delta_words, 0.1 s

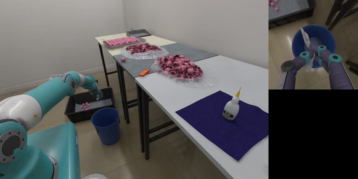R -304 564 796, 0 86 51, 100 0 0, 0, tips 0 -4 122, 10 1 124, -10 2 123. Camera 1059, -4 54 84, 100 7 0

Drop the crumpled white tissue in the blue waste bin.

R down 21t500508496i500492496m500493497
